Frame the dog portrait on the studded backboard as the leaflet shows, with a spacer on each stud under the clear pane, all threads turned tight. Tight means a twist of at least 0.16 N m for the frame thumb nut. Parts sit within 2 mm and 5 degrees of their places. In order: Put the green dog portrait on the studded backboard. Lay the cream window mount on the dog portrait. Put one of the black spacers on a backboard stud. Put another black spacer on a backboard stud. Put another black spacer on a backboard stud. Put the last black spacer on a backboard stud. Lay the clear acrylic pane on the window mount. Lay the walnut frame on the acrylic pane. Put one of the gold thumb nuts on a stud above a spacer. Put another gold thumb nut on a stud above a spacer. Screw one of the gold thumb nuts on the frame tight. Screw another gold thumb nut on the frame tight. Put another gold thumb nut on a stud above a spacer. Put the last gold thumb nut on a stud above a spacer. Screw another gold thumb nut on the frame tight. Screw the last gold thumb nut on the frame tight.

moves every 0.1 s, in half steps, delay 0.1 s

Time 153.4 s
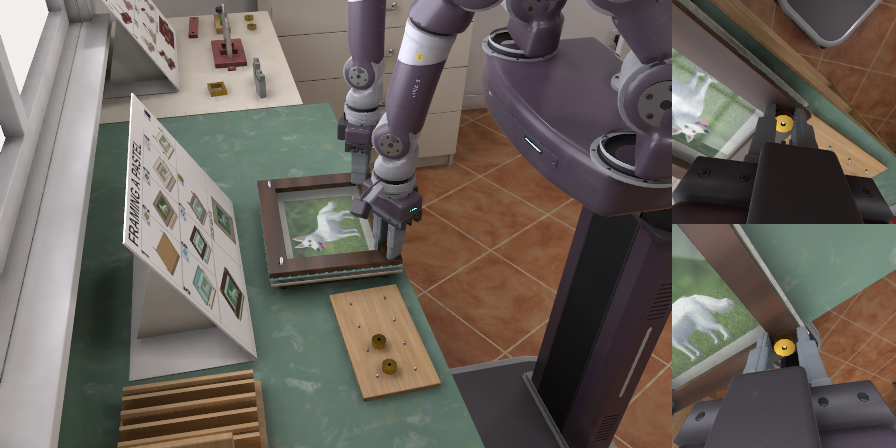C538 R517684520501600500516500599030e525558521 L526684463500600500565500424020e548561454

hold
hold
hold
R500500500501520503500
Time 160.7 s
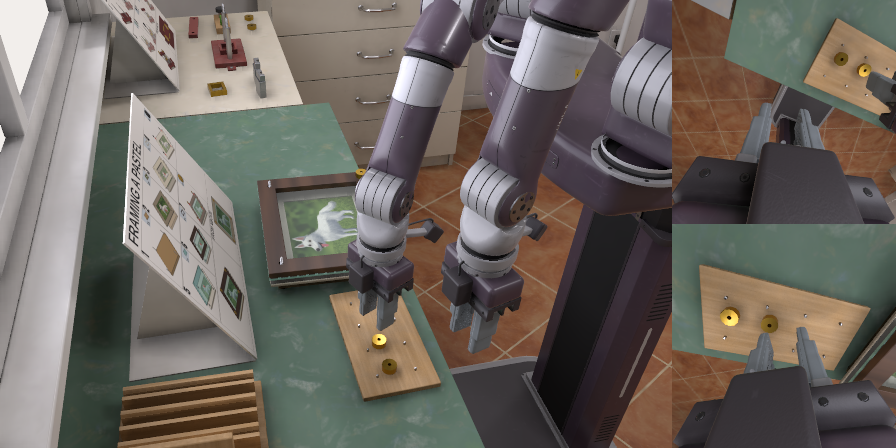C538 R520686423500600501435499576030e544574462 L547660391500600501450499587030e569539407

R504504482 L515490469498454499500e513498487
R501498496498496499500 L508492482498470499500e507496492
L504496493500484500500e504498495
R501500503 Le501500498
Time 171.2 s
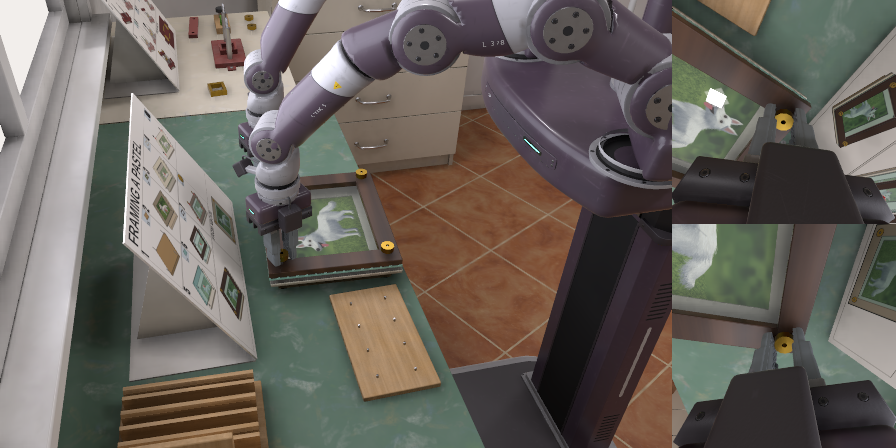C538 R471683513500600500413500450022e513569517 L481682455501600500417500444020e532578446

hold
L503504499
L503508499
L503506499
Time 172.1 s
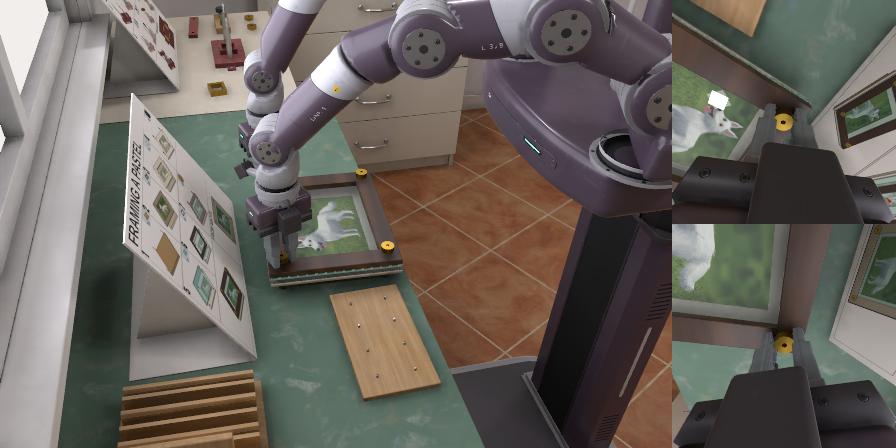C538 R471683513500600500412500453022e513570517 L481683455501600500415500447020e532579446

R502502501497614501500 L503502499500622500500
R502502501500614500500 L504502499500622500500
R504502501500614500500 L504502499500622500500
R504502501500614500500 L504502499498622499500
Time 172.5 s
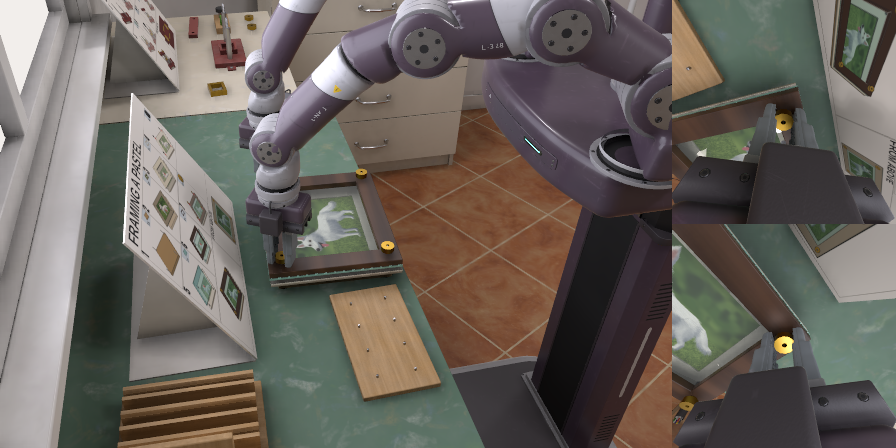C538 R471683513500600499408500539022e513569517 L480683455500600500408500539020e532579446

R504502501498614499500 L505502497497622501500
R504502499498614499500 L505502497499624502500
R504502499498614499500 L505502497498624499500
R504502499500614500500 L505502497498622499500
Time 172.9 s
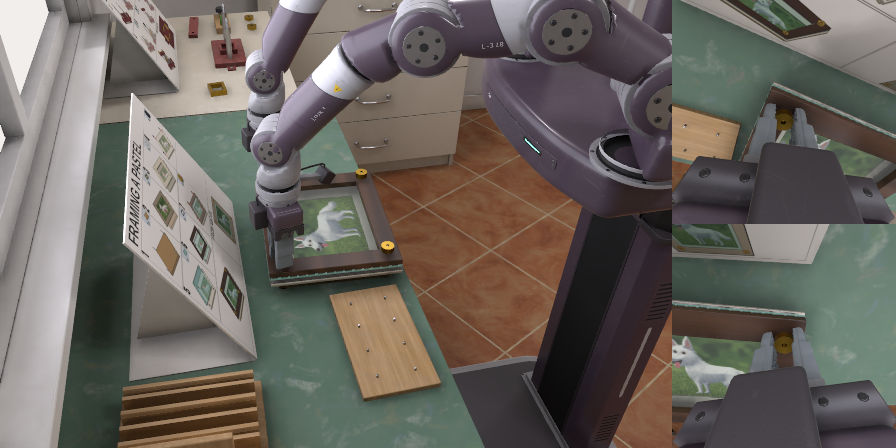C538 R471683513499600500466500594022e513569517 L480683455499600500471500596020e532579446

R504502499500614500500 L505502497498622499500
R504502499498614499500 L505502497497622501500
R504502499498614499500 L506502496497624501500
R504502499498614499500 L506502496497624501500
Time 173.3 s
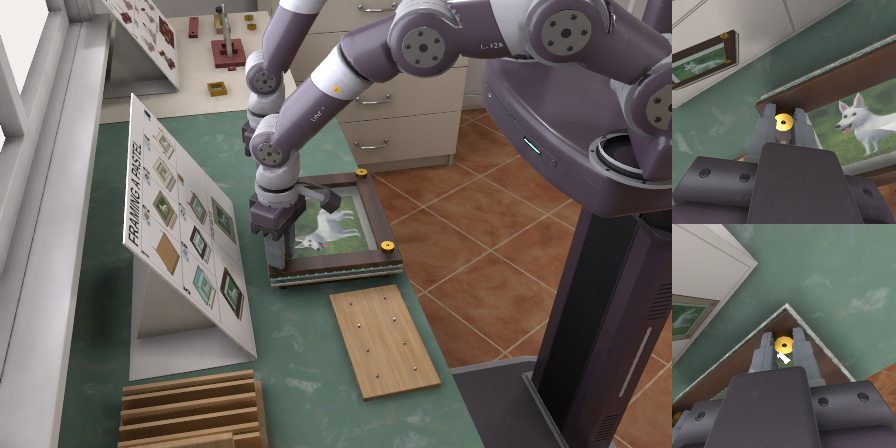C538 R471683513499600500545500589022e513569517 L480683455499600501554500584020e532579446

R504502499498614499500 L506502496497622501500
R503502499500614500500 L506502496497622501500
R503502499500614500500 L504502495497622501500
R503502499500614500500 L504502495497622501500
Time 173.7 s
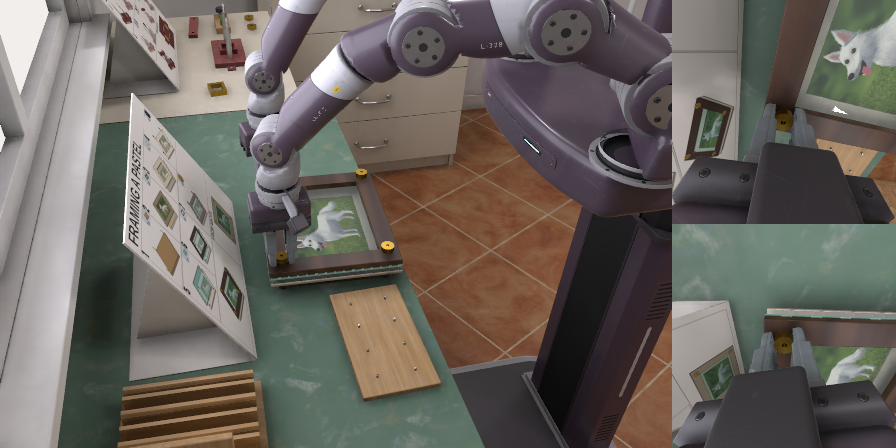C538 R471683513500600500596500528022e513569517 L481683455500600501599500512020e531579446

R503502499500614500500 L504502495497624501500
R503502499500614500500 L504502495497624501500
R503502499498614499500 L504502495499622502500
R503502499497614501500 L501502496499622502500
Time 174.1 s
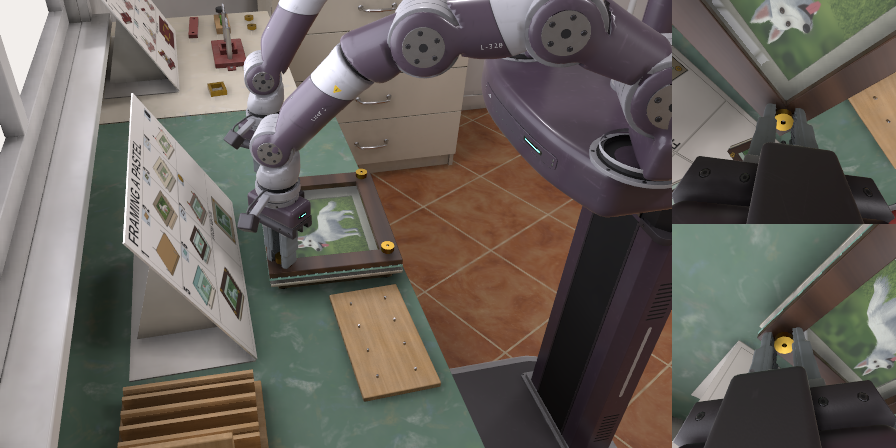C538 R471683513500600501591500459022e513570517 L481684455500600501580500439020e531579446

R503502499500606500510 L501502496497616501510
R503502499500568500509 L501502496499576502500
R501500498500528500500 L501502496500530500500
hold
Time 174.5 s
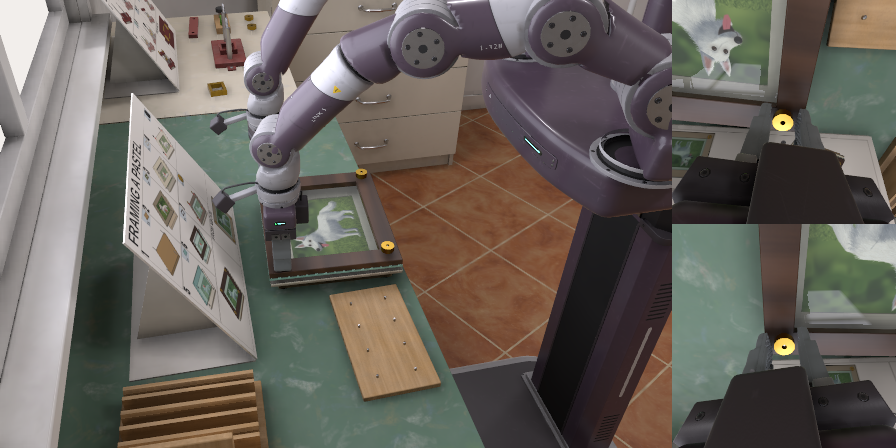C538 R471684513501600500534500406032e513570517 L481684455500600500506500400030e531579446

R504496499500492500500 L504496499499492502500
R504496501500452500500 L504498499499454502500
R502498501502412501500 L502498501500414500500
R503498499502390501500 L500498500501394498500
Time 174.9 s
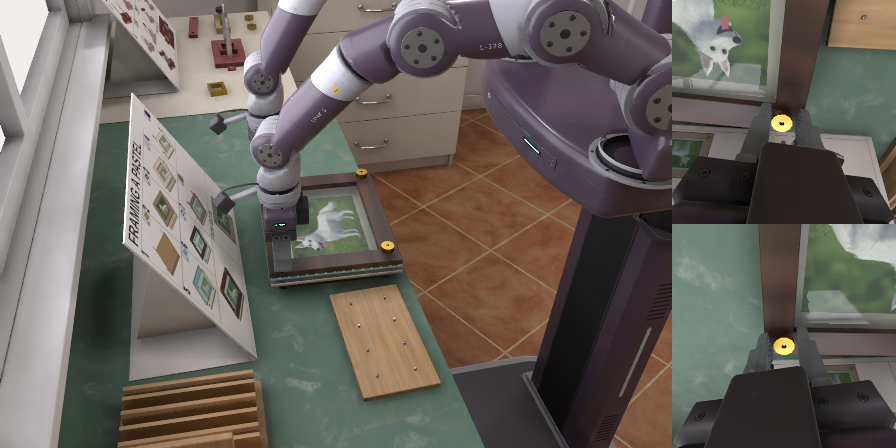C538 R471684513501600500544500410031e513570517 L481684455500600500517500401030e531579446

R503498499500386500500 L501498498500388500500
R503498499500384500500 L503498499500388500500
R503498499500386500500 L504498499502388501500
R503498499500386500500 L503498499502388501500
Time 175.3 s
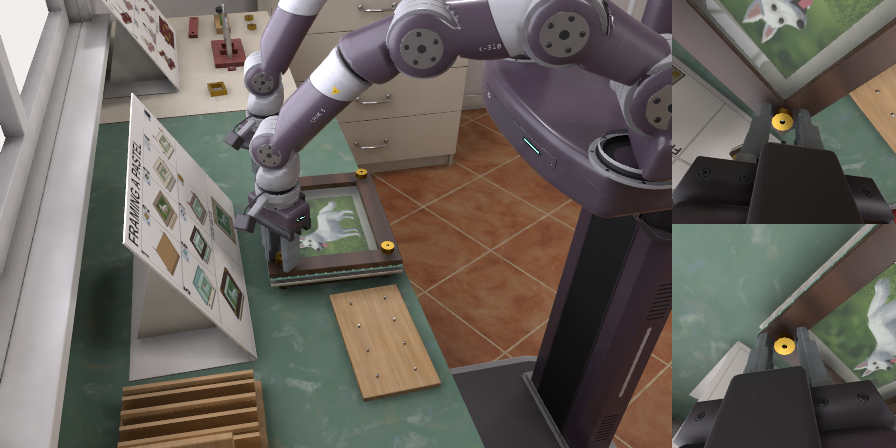C538 R471684513500600500592500460031e513570517 L481684455500600500575500434030e531579446

R502498501500386500500 L501498498500388500500
R502498501500384500500 L503498499501388498500
R501498498500384500500 L502498501500388500500
R501498498502386501500 L503498499500388500500
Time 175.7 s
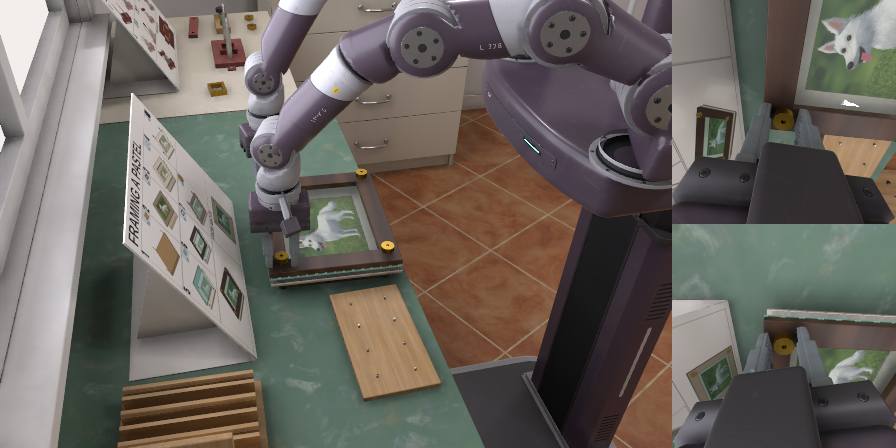C538 R471684513500600500587500550031e513570517 L481684455500600500598500519030e531579446

R503498499501386503500 L503498499500388500500
R503498499500386500500 L503498499502388501500
R503498499500386500500 L503498499502388501500
R503498499500386500500 L503498499501388498500
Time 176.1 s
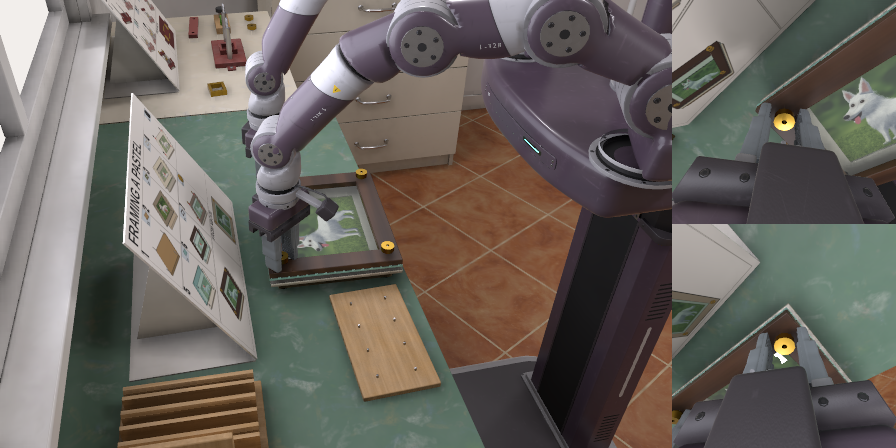C538 R471684513499600500532500595031e513570517 L481684455500600500562501578030e531579446

R503498499502384501500 L503498499501388498500
R502498501502386501500 L503498499500388500500
R503498499502386501500 L503498499502388501500
R503498499500386500500 L503498499502388501500
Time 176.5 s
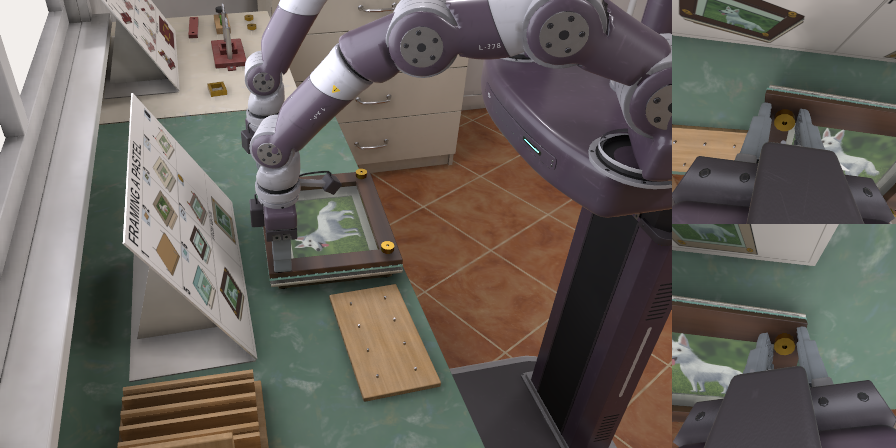C538 R471684513500600500443500582031e513570517 L481684455500600499476501597030e531579446

R503498499500386500500 L503498499500388500500
R502498501502384501500 L503498499500388500500
R503498499502384501500 L502498501500388500500
R503496499500386500500 L503500499502388501500
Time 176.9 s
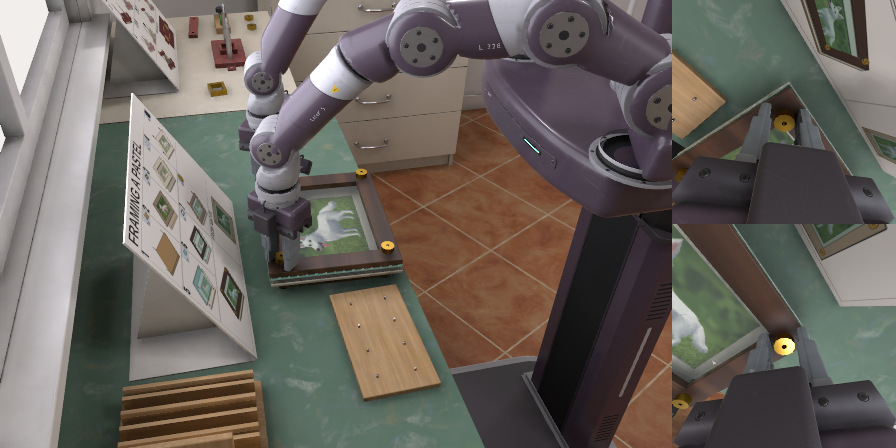C538 R471684513500600499403500524031e513570517 L481684455500600499418501558030e531579446

R503496499500386500500 L503500499502388501500
R502498501502386501500 L503498499500388500500
R503498499501394503469 L503498499500396500469
R503498499500432500500 L504498499500434500500
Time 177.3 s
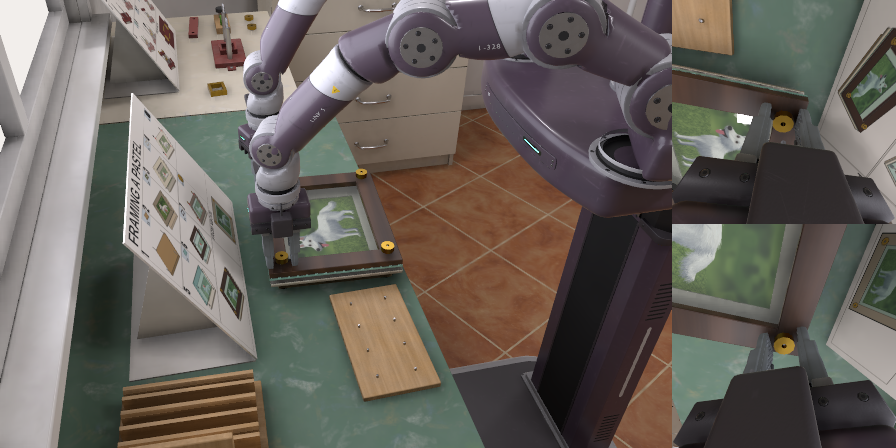C538 R471684513501600500423501436031e513570517 L481684455500600500404500471030e531579446

R503498499500474500500 L504498499500474500500
hold
hold
hold
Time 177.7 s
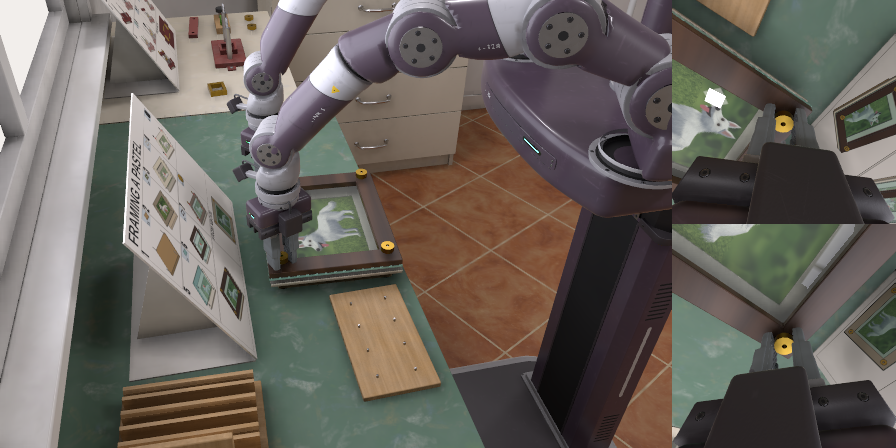C538 R471684513501600500446500416021e513570517 L481684455501600500417500444022e531579446

R503498499500508500500 L503498499500508500500
R503498499500546500500 L503498499500546500500
R503498499500588500500 L503498499500586500500
R503498499500610500500 L503498499500608500500
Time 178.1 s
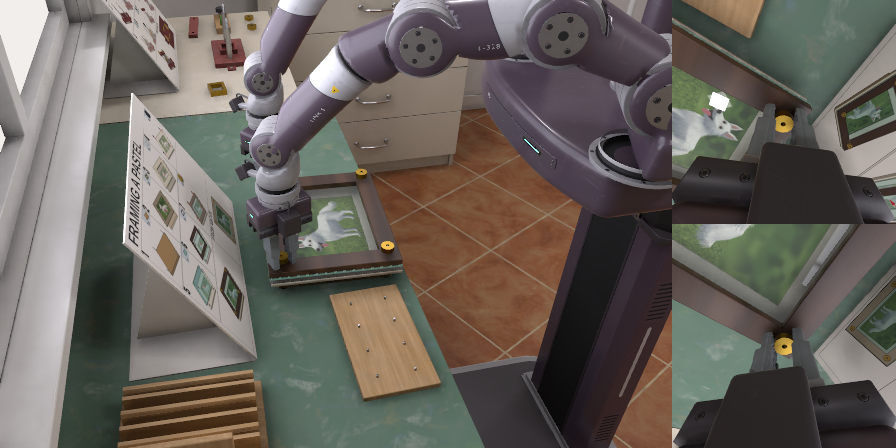C538 R471684513501600500435500424021e513570517 L481684455501600500411500455022e531579446

R503498499499614502500 L503498499500612500500
R503498499497614501500 L504498499499612502500
R503498499498614499500 L504498499499612502500
R503498499500614500500 L504498499500612500500
